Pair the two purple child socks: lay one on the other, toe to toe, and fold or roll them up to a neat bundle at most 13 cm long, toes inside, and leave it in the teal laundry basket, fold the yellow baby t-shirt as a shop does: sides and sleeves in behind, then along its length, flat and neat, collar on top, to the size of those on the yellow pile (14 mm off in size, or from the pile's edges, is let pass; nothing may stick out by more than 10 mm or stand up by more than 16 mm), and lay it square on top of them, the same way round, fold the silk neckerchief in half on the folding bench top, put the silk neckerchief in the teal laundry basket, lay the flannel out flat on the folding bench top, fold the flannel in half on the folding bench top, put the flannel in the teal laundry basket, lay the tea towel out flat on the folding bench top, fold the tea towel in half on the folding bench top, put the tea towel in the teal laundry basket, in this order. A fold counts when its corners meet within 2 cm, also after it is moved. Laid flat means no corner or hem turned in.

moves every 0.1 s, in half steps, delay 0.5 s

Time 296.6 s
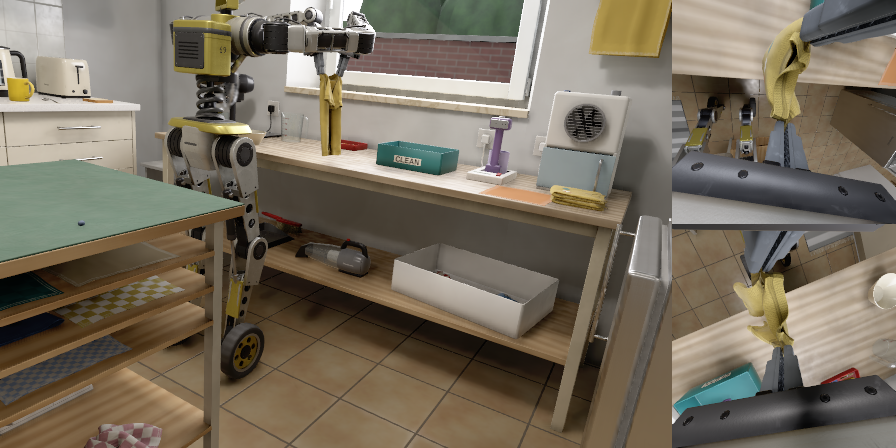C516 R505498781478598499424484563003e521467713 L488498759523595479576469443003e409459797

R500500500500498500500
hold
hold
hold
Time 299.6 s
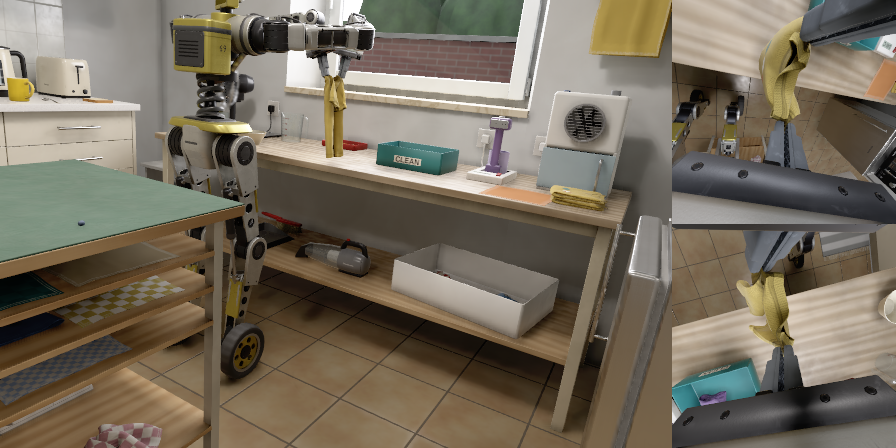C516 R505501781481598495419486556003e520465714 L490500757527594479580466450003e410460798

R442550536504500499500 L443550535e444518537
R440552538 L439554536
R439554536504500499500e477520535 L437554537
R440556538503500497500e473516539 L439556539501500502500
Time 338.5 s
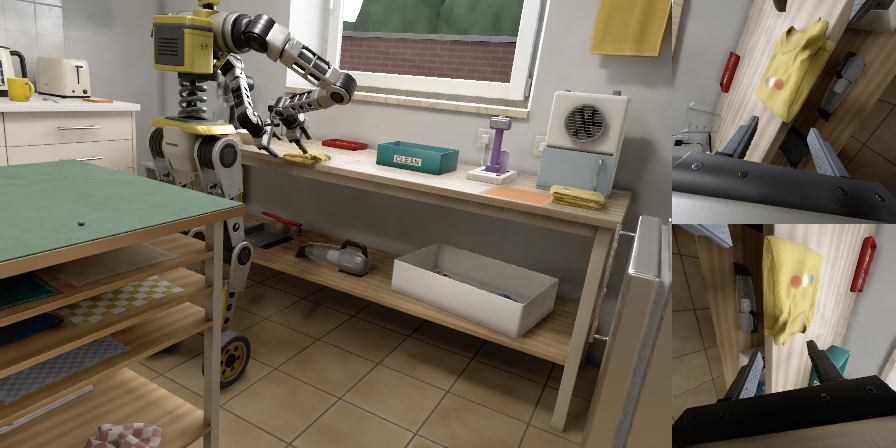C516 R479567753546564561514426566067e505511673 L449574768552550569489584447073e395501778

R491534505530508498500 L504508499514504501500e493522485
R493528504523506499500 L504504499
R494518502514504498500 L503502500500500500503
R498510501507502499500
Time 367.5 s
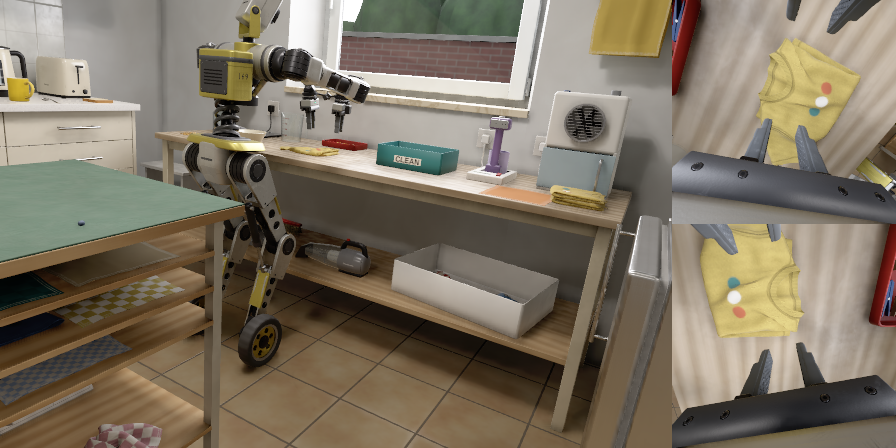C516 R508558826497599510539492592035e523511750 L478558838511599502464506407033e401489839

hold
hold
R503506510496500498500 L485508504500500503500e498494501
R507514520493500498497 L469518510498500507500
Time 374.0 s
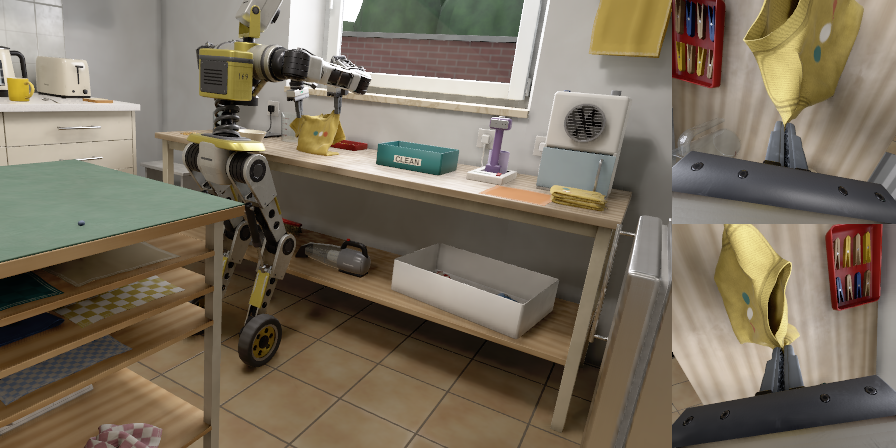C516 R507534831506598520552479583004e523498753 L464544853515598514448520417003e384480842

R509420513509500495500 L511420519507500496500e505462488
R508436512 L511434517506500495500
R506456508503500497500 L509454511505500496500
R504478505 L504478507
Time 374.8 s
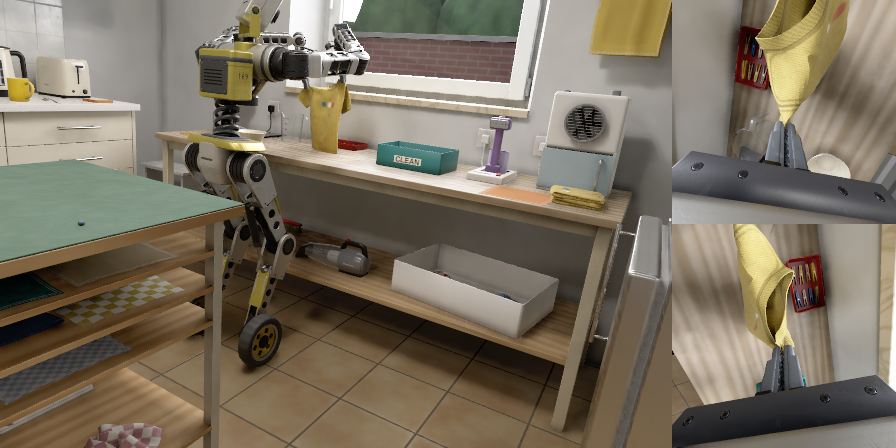C516 R510501836513594531551467579004e518482757 L469512862522594526451534420003e386468838

R492518488 L494518490
R488530479 L489530483
R485536473 L486536478
R479542466 L481540471
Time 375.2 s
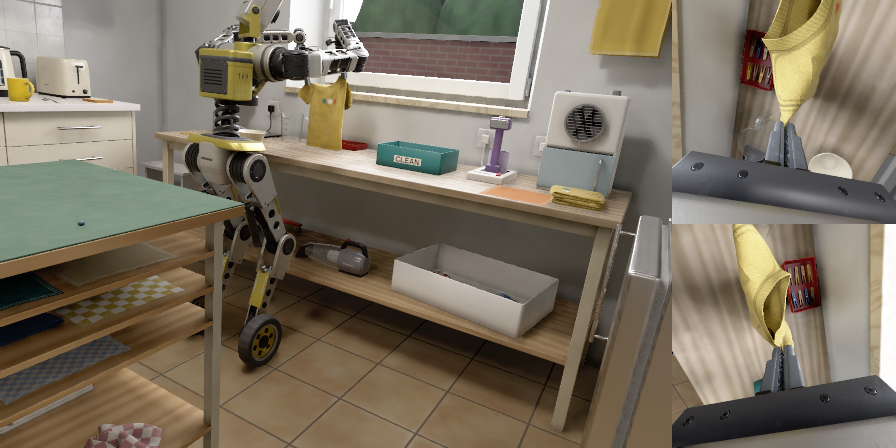C516 R511500837514594532551466579004e518481757 L470510862523594526451534420003e386467838

R474544460e525530474 L477542464
R467546449e527530470 L472546455e471508503
R464550442e525534468 L467548449e483502501
R463552437e527524464 L468550446e473510505
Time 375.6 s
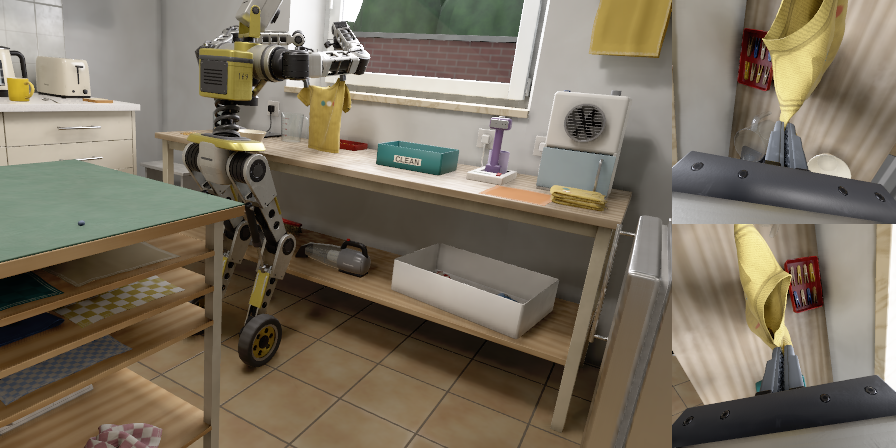C516 R509504834514594532551466579004e522486754 L468515860523594526451534420003e383469839

R463556437e526514462 L466554445e484512503
R462556440e520518468 L466554448498500501500e480520504
R462558440497500503500e515528474 L466554448e483522504
R462560440 L466556448497500503500
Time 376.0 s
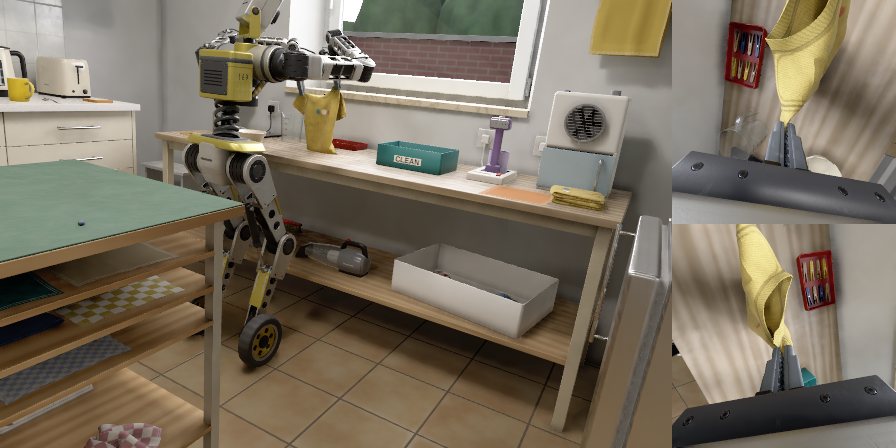C516 R502514824514594532551465579004e527493748 L463524851523594527451535420003e377471840

R462562440497500503500 L469556448
R464562442497500503500 L470558449496500501500
R463564444494500502500 L469558451496500501500
R466564445494500502500 L470558452495500504500
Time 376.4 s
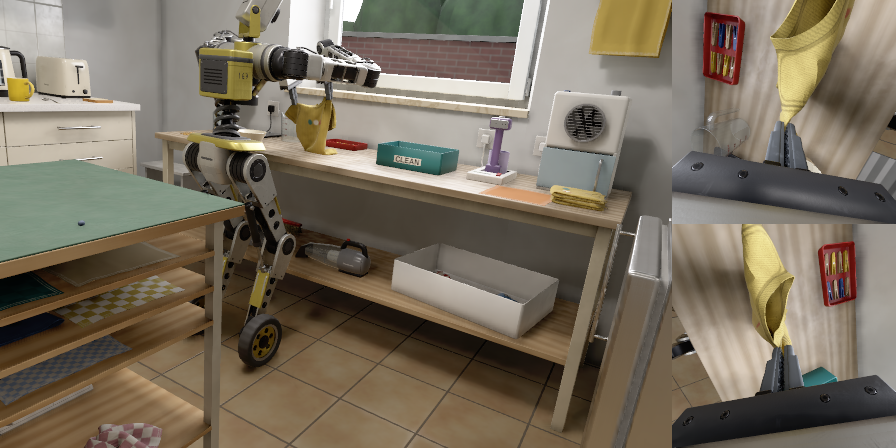C516 R494526811514594532551465579004e532497741 L455536840522594526451534420003e373475841

R466566445494500502500 L471558454495502504500
R468566446495500504500 L474558457495502504500e508526504
R469566451495500504500 L474558460494500502500e510524502
R471566454494500505500 L476554460494500502500e510530502
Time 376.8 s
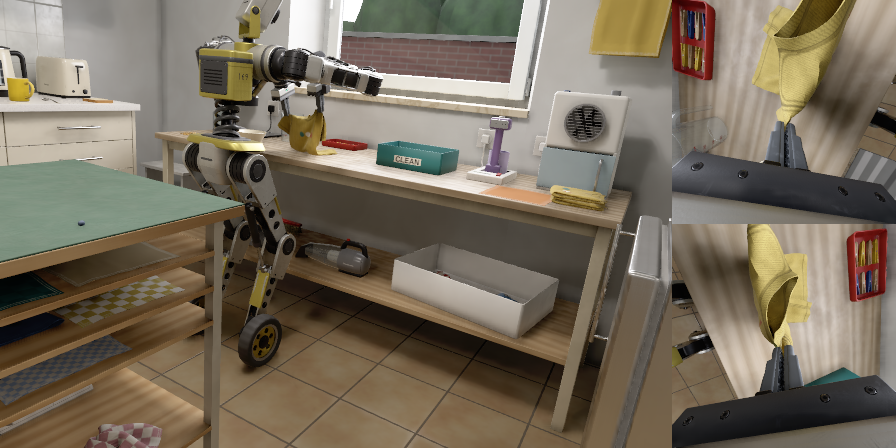C516 R486539798513595530551468579004e533505736 L449548829521595524451532419003e372481842

R474564457493498504500 L476552463494500502500e508536501
R475564458493498504500e495520491 L479552466494500505500e508534501
R476564463494500505500e491534484 L480550467494500505500e510532499
R479564466494500505500 L483548470493500504500e512530498
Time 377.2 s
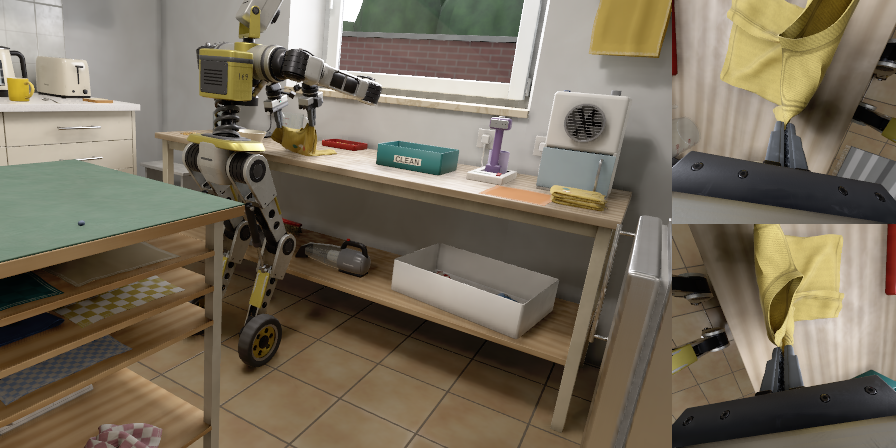C516 R479554786511596527552472581004e532513732 L442561819519596521449528418003e373487843

R480560467493500504500 L482544473493500504500
R485546476 L486534480
R489532483497500503500 L491522487497500503500
R495518491 L496510493
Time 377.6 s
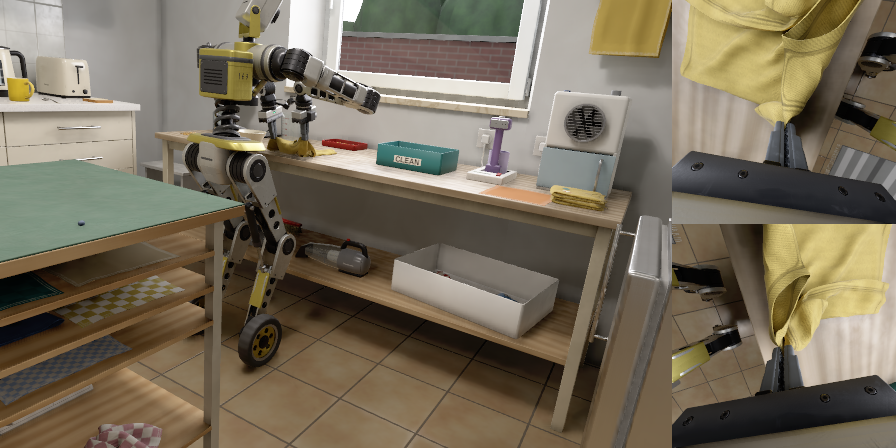C516 R473568777508597522552477582004e531520729 L437572811516597517449523417003e375494843

L497504497
hold
L500500500
hold
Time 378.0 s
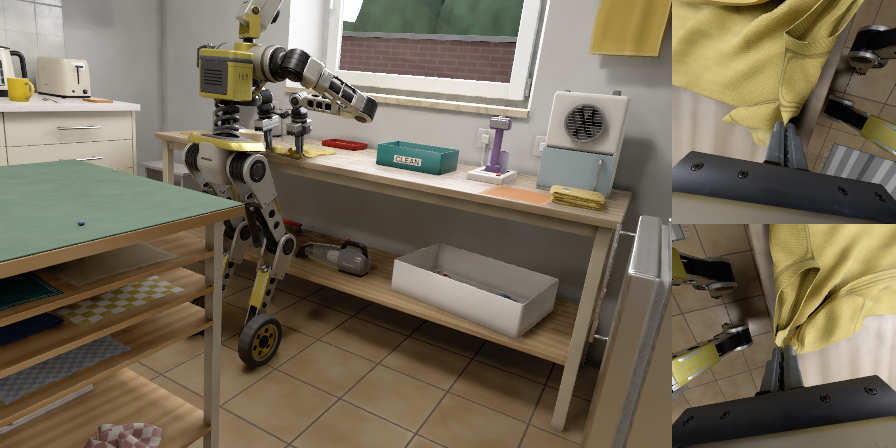C516 R469579771506598518553482583004e529527726 L434581806514598513448518416003e377499843

R500500500500500500504 L500500500500500500510
R499500498 L500500500500500500505
R499502498500500500509 L499500498
R497502497 L497500497500500500503
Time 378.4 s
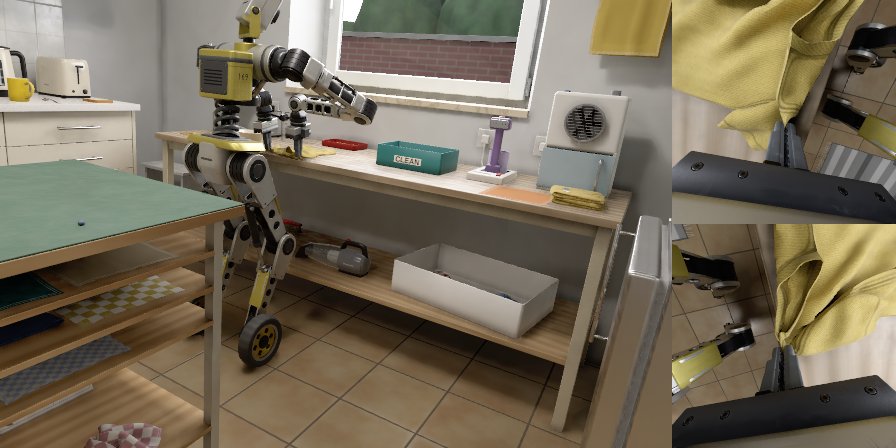C516 R469581770505598518553483583004e529527726 L434582805513598512448517416003e377499843

R496502495500500500505 L498500494500500500514
R496500493 L498500494
R496500493 L496500493
R496498493 L494498492
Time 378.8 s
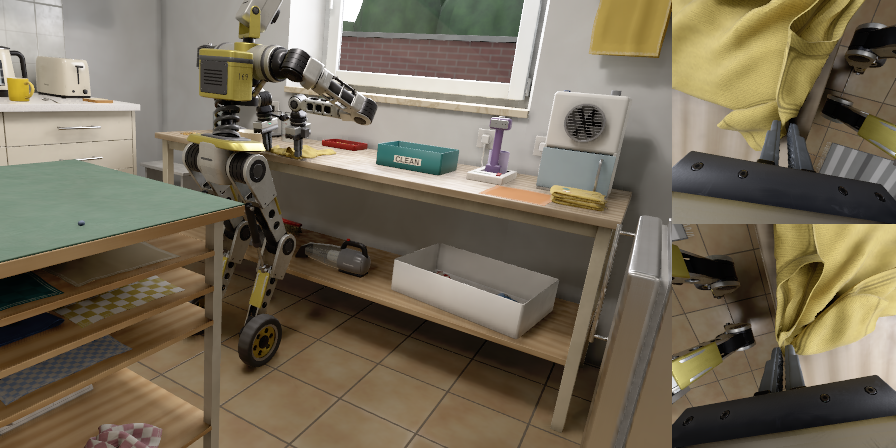C516 R469581770505598518553483583015e529527726 L434582805513598512448517416005e377499843

R494496492 L492494491
R492492491 L494490490
R495486491 L494484490
R499480496500498500500 L496480493
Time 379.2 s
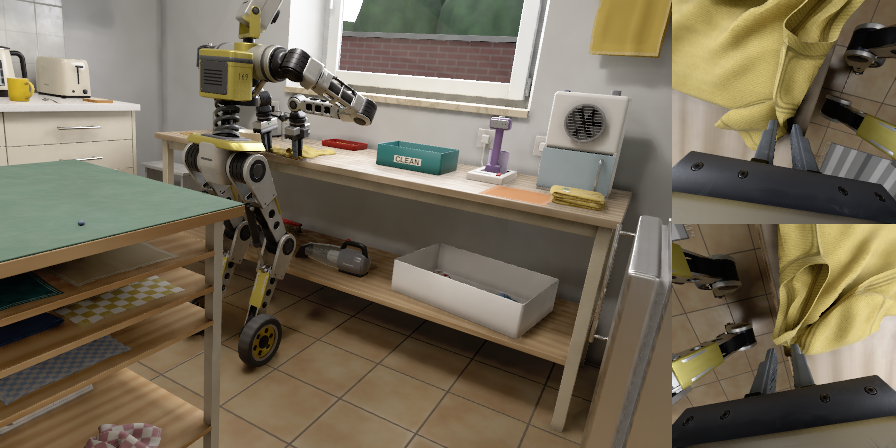C516 R468581769505598518553483583020e529528725 L433582804513598512448517416019e377500843

R504474505498496501503 L499474498499498498503
R514464522497492503500 L502464509496492498500
R524454540495486504505 L506456516493486498505
R531446552494482505500 L508448522492482496500
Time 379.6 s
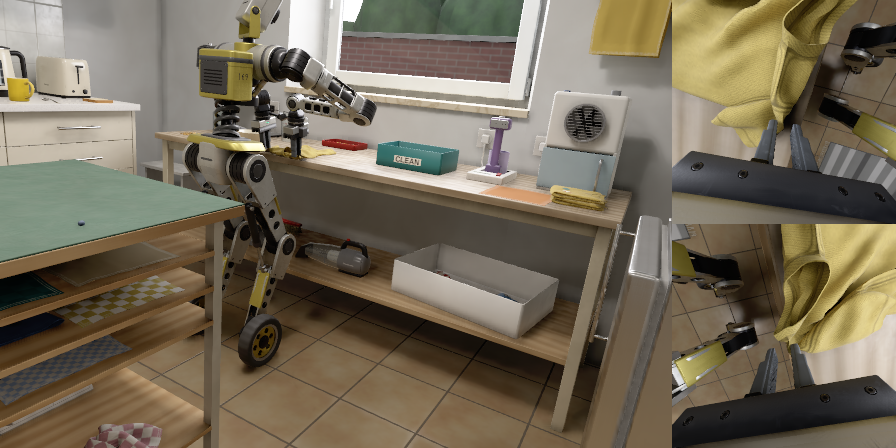C516 R467579767505598518553483583020e529528726 L431580802513598512448517416019e377499843

R534442558494478508500 L507446523489480496507
R536440561494476508500 L508446525489478496500
R537440563495476507505 L509446526489478496503
R535444560495478507500 L508450525490480498500e472470495
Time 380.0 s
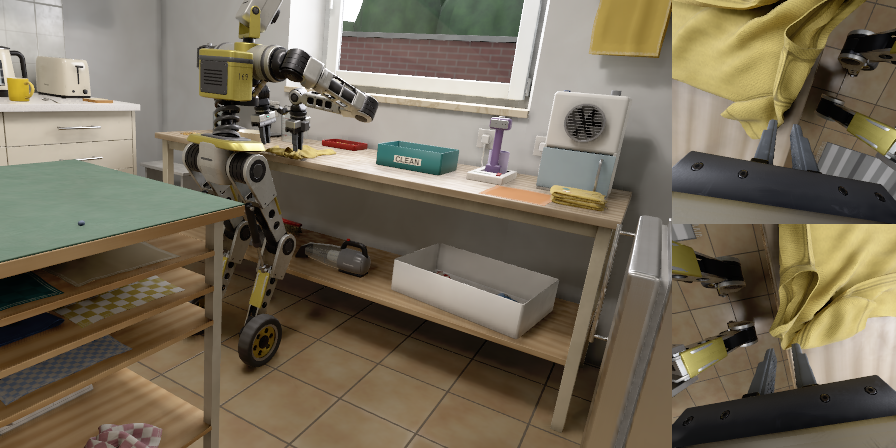C516 R469572771502599516548485587025e531523727 L432572803514599510453515413019e373495843

R531450555496480508500 L507454520490482498500
R525462542498484507500 L507466518492486499500
R518476527498490504500 L505478512494490500500
R509488513 L502488506497494500500
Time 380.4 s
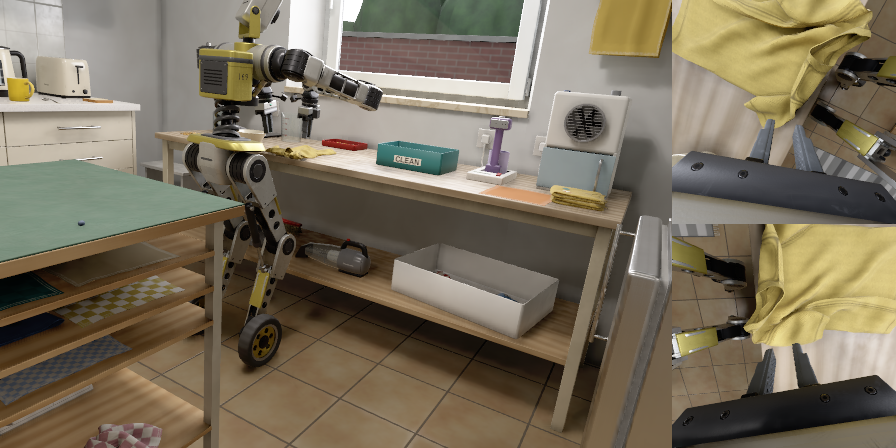C516 R477559784494599511533492594030e534513730 L434560808516599504468509406029e365489842

R501496504500498500500
R500500500
hold
hold
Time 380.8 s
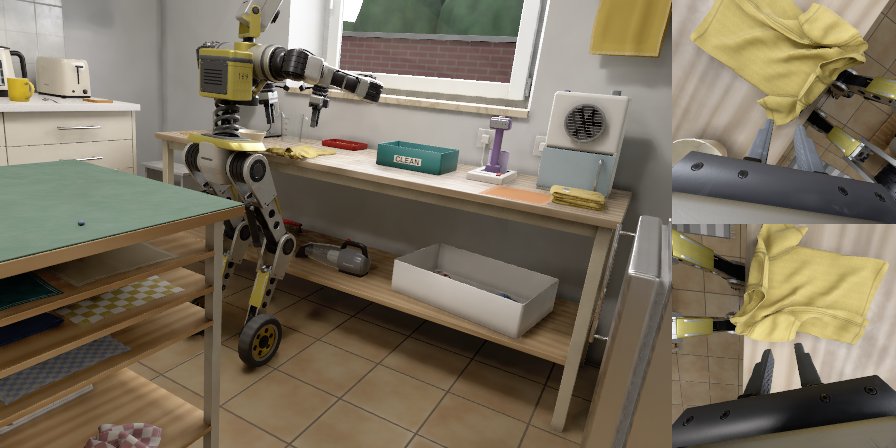C516 R483550793488599507522495597030e533508734 L435552812516599500478504402029e361485841

R502504499502490499500 L503504495501506502500
R504506499502478496500 L508506491501512502503
R507508499502470496500 L512508490501514502500
R507510499502466496500 L514510488504514502500
R506512498503464495500 L514510486504516502500
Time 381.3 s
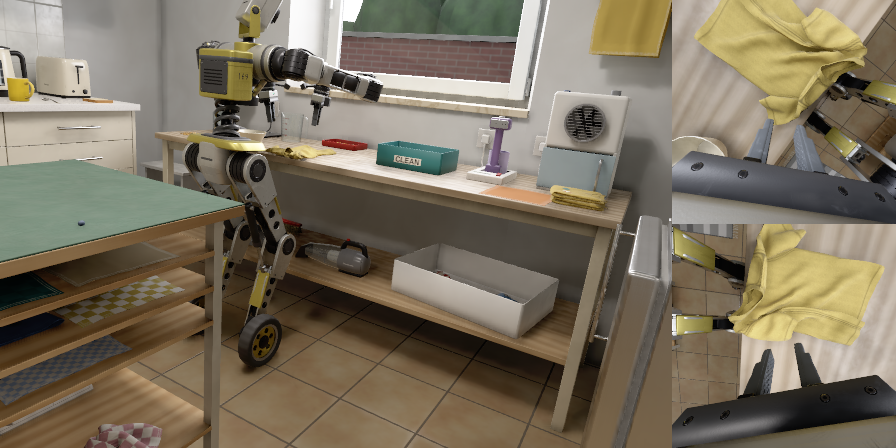C516 R483550794488599507521495598030e533508734 L435552812516599500479503402029e361485841

R506512498503464495497 L514510486501516502500
R506512500502464496500 L512510487501514502500
R506512500500464494500 L514510488501514502503
R504512499500464494500 L514512488501512502500
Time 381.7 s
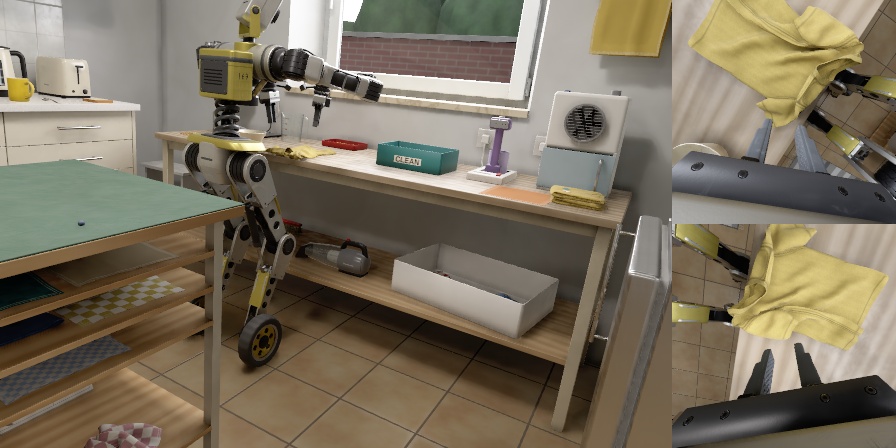C516 R484551794489599507504494600030e533508734 L437553810515599500471504404032e366485842

R504512499502466496500 L512512487501512502500
R504514499502466496500 L512512487500512503500
R506516498502464496500 L512512490500510503500
R504516499500464497500 L512512490
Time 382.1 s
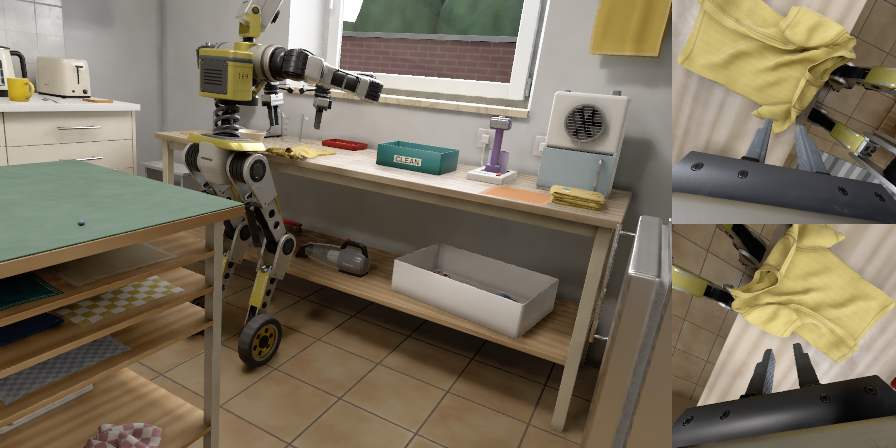C516 R485554794491599505477493597027e533508734 L440555807514599500461506408032e372486843

R503516497500464497500 L512512490500506500500
R500518497500464497500e500496503 L512514492498504501500
R502518496500464497500 L512514492498504501500e520504499
R502518499502464496500 L511512491498502501500e520500499
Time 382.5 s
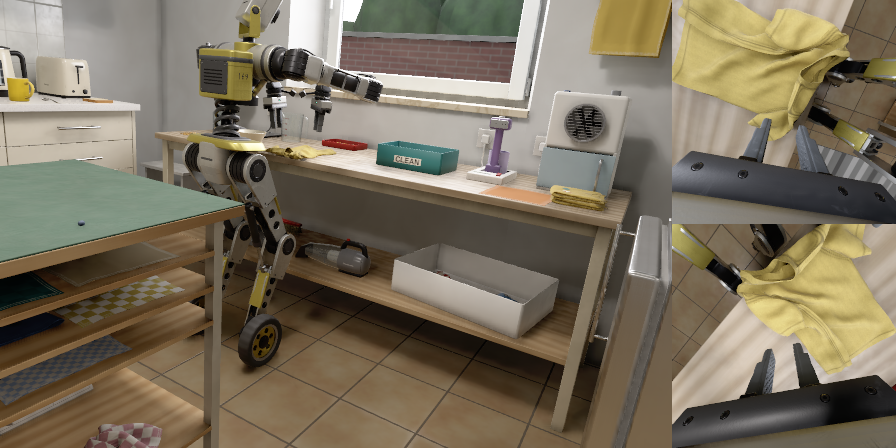C516 R486557793494600504452493587027e533509734 L443558805512599499453505412035e377487843

R503520497502464496500 L511512491498502501500
R500522497502464499500 L509516492497502503500
R500524497500466500500 L510518494496502501500
R500528497500466497500 L510520494
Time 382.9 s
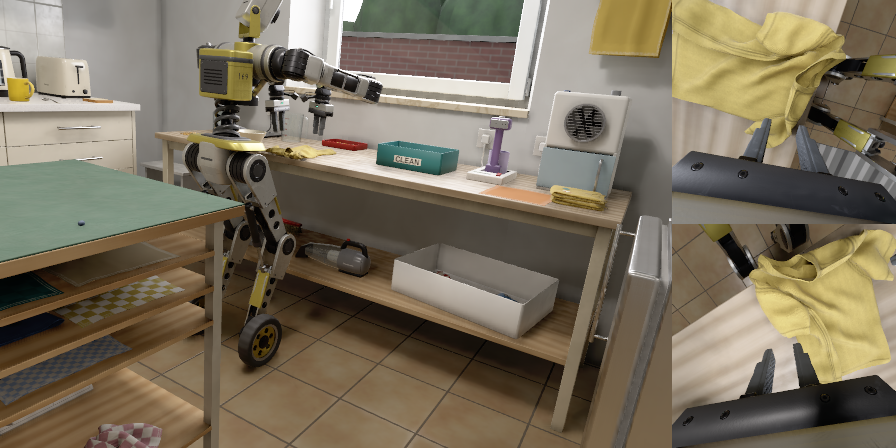C516 R487560793495600503430494571027e533508734 L445561803511599498449504414035e382489843

R500530497500468497500 L509522492498502501500
R500532497500476497500 L506524495498502501500
R502534499500486500500 L505526496
R500538500500494500500 L502534499
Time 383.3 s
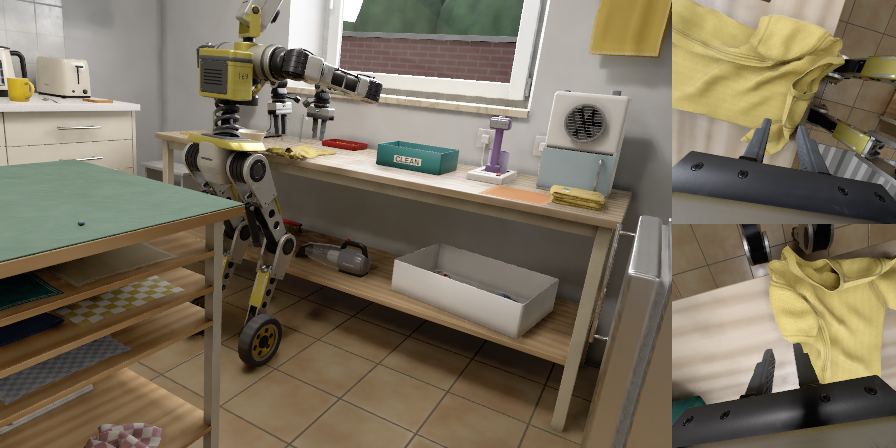C516 R487565792496600503413495550027e533510733 L447564801509599496448502415035e385490843

R499540498 L502542499
R500540500 L503544500
R500540500 L500542500
R500530500 L500534500
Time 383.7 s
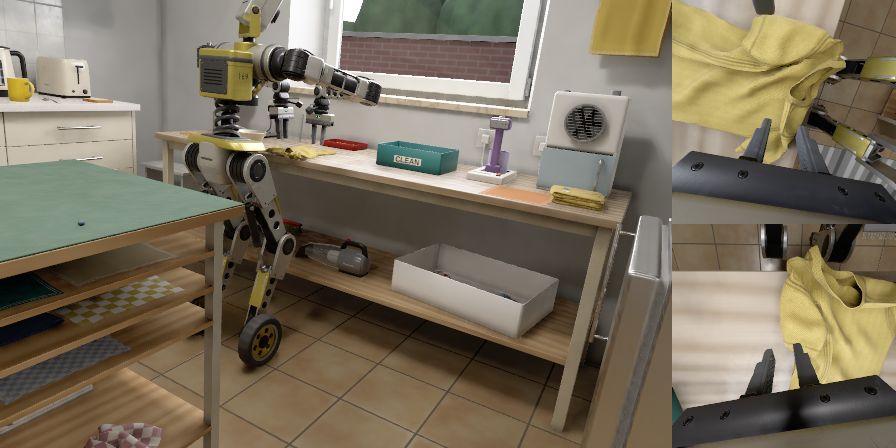C516 R487572792497600502405497530027e532512733 L449570799509599495447500415035e388494842

R500520500 L500522500
R500510500 L500512500
hold
hold
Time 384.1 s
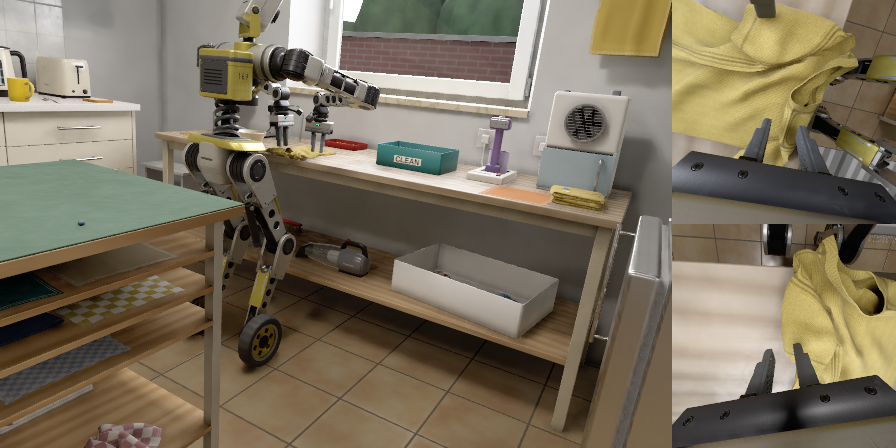C516 R487581792497600502404497529027e531516733 L449579799509599495447500415035e389499842

hold
hold
hold
R500502500500500500494 L499500498500500500495
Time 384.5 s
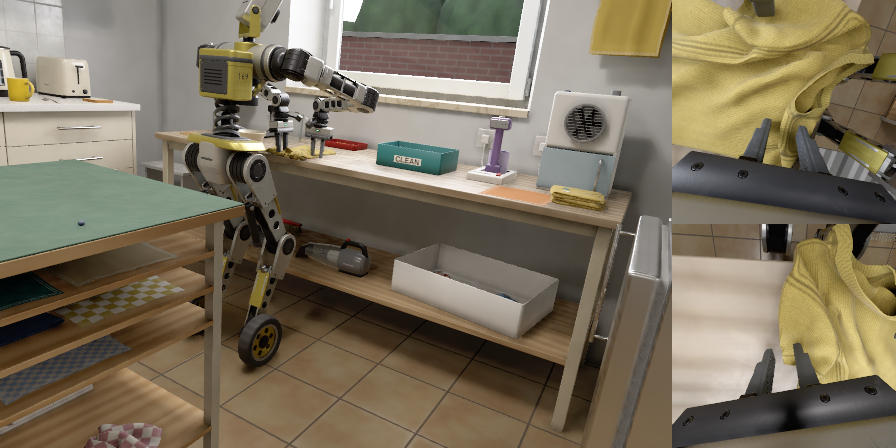C516 R487584792497600502404496529027e531517733 L449582799509599495447500415035e390501841

R497502500500500500490 L497500497500500500489
R496502501 L496500495
R496502501499500498495 L496500495500500500494
L496500495
R497504500500502500497 L498500494498500501491
R496504501 L498500494498500501491
R497504500498500501497 L498500494500500500497
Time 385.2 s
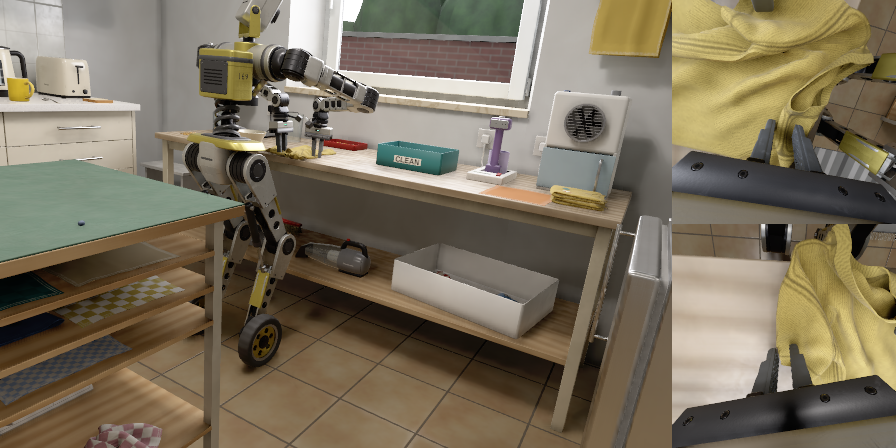C516 R487584792497600502404496529017e531517733 L449582799509599495447500415024e390501841

R496504498 L496502495
R494504500 L496502495500500500495
L496500495e503494500
R497504500 L497500497
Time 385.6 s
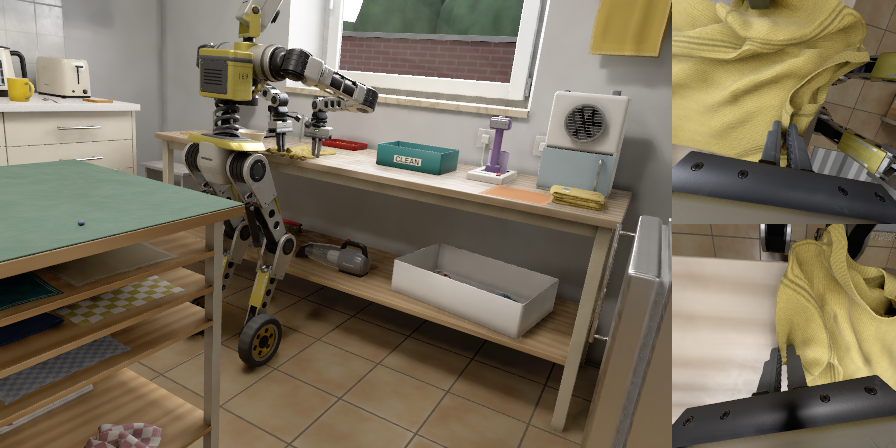C516 R486584792497600502405497530009e530518734 L448582798509599494447500415009e390501841

R497504500 L500500497
hold
hold
R499504498500500500500
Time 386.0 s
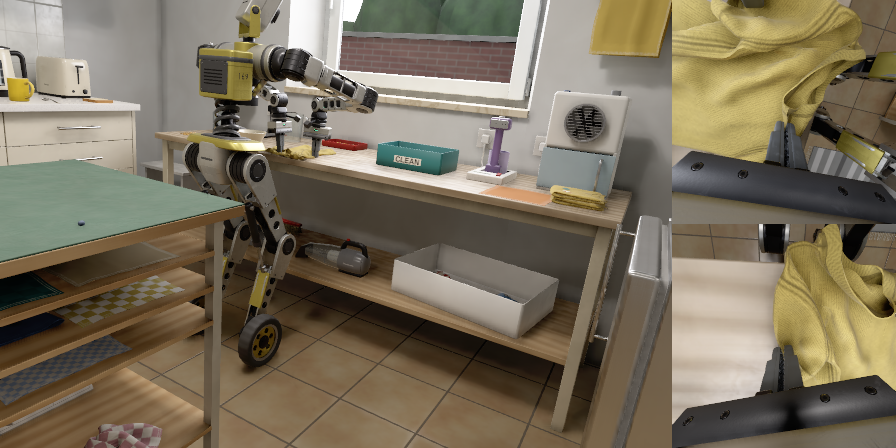C516 R485584792497600502405496529004e530518734 L448582797509599495447500415002e390501841

hold
hold
R497496500 L499490498
R497488500 L497480497
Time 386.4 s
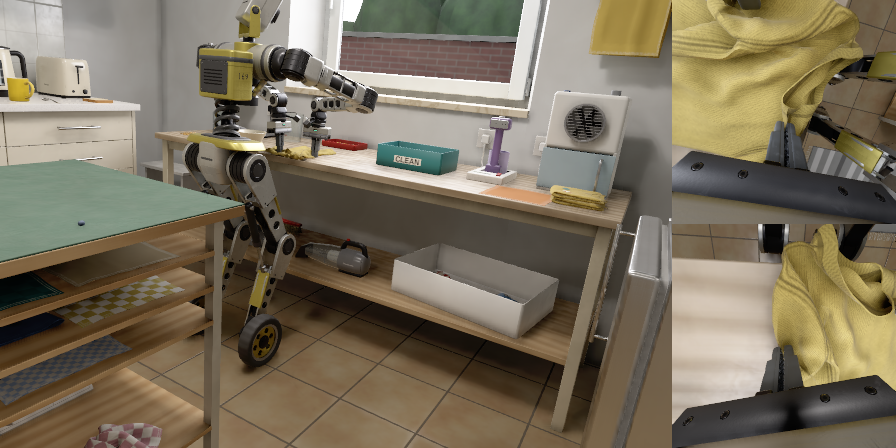C516 R485584792497600502405497530004e530518735 L447582796509599495447500415002e390501841

R496482501 L495476494
R496480501 L495478491
R496482501 L492484488502500499500
R497486500 L490490485503500497500
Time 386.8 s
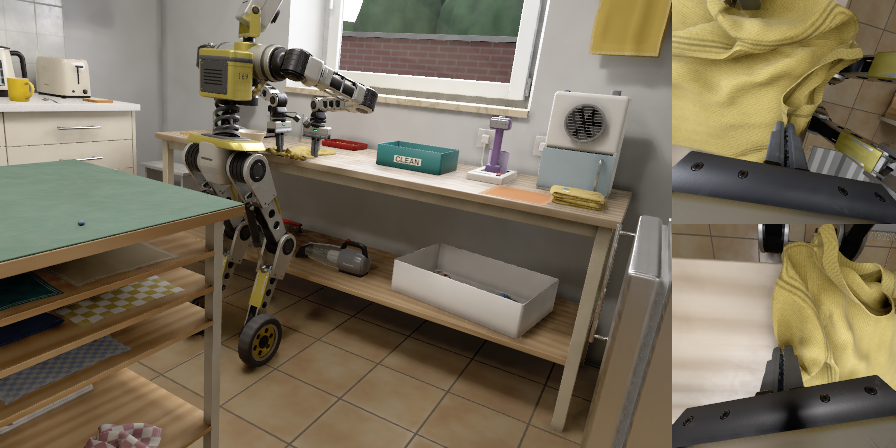C516 R485583792497600502405497530003e530518735 L447581796509599494447500415002e390501841

R497490500 L487494482506500498500
R496490501 L486496478507500496500
R496490501 L486498478507500496500
R496490501 L485500479507500496500
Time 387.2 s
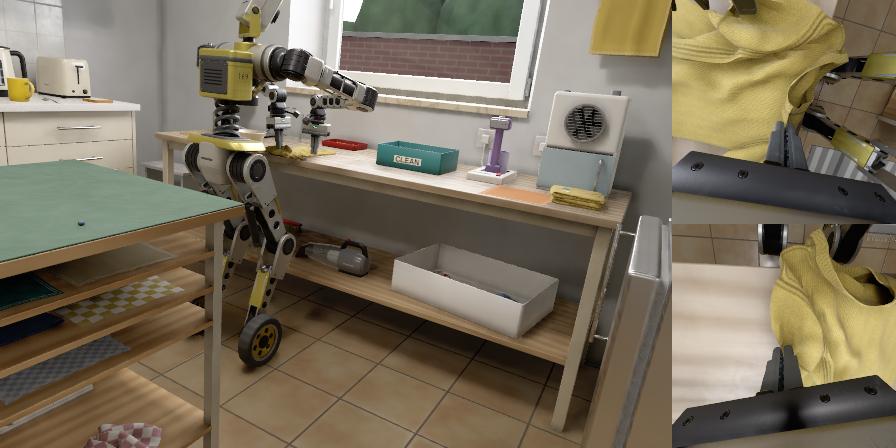C516 R484579793497600502405497530003e530516735 L446577794510599495447501415002e390498842

R498490501 L486506480509500495500
R498492501 L487510482508500494500
R497494500 L489514483508498494500
R497496500 L489516483507498496500
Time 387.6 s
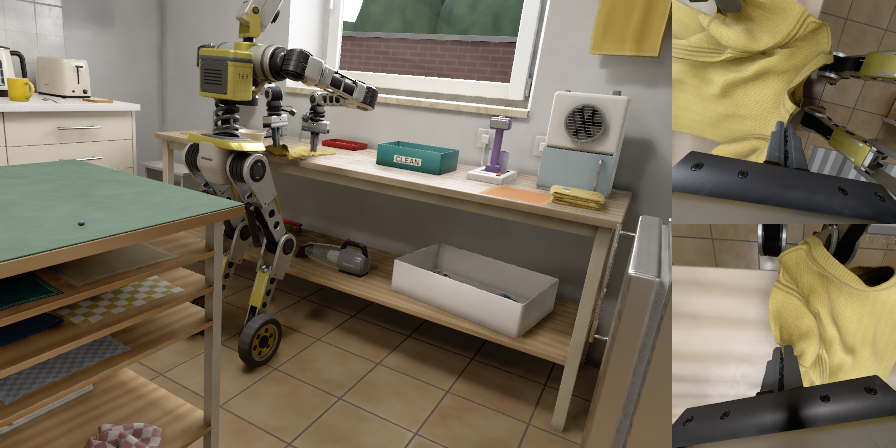C516 R483577793497600502405496530003e530515736 L443576790512599500447506415002e391499841

R497496500 L492516488507500496500
L495512491
L496506495502500499500
L499502498
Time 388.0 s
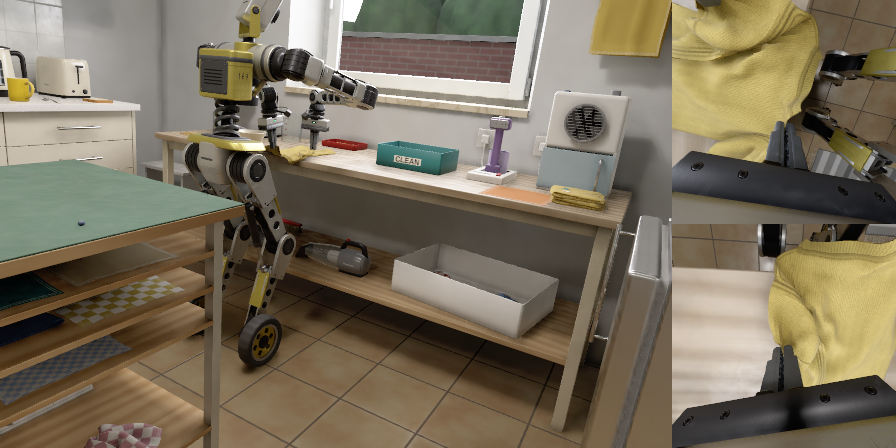C516 R483575793497600502405497529003e530515736 L440578786516599506448513416002e394502840

hold
hold
hold
hold
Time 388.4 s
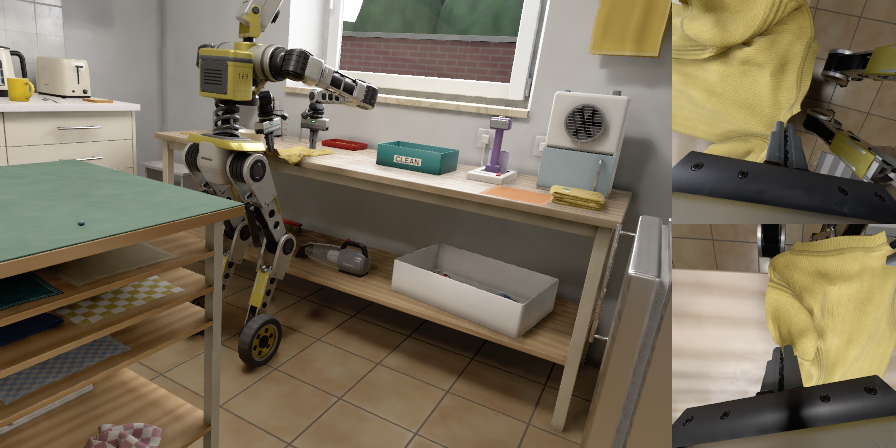C516 R482575793497600502405497529003e530514737 L439580784518598509448517416002e396505839

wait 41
L499502498500500500510
L499502498498500501513e503496500
R498498501 L497502497497500503500e501494502
L498502494495500504505
R498496501 L496502493493500504500
L496500493493502504500
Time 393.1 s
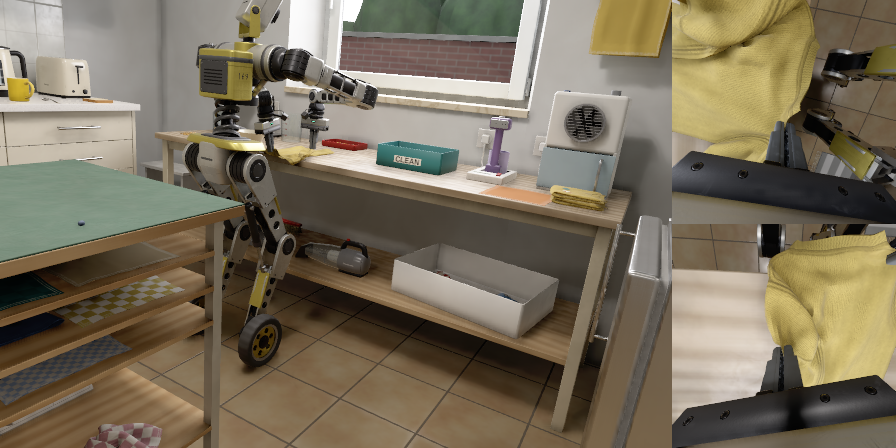C516 R482575793497600502405497530003e530514737 L439581784518598509448517416015e396506839

R497496500 L494498492491502505500
R497496500 L492496491490500506500
R498496501 L491494489488500508500
R497496503 L491490492488500508500
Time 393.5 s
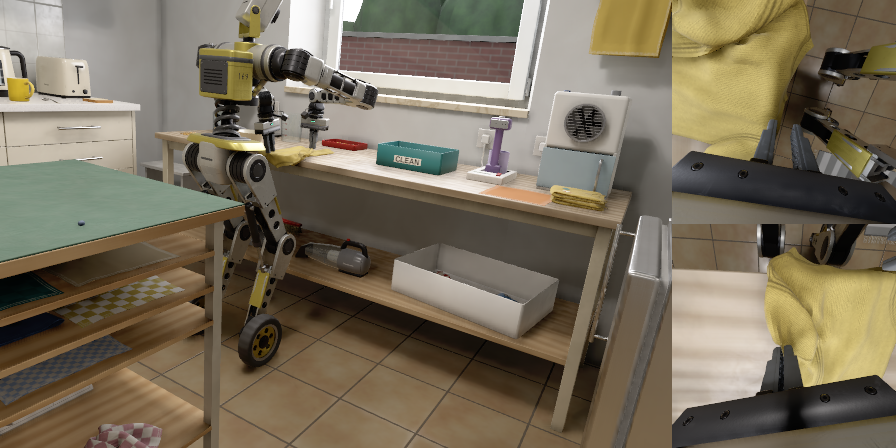C516 R482575793497600502405497530003e530514737 L439581783515599505448513416020e396505839

R494494502 L493482501487496509500
R491490502 L494474508488490510503
R487486500501500502500 L490466516489480512500
R483484501503498503500 L488460520489472515500
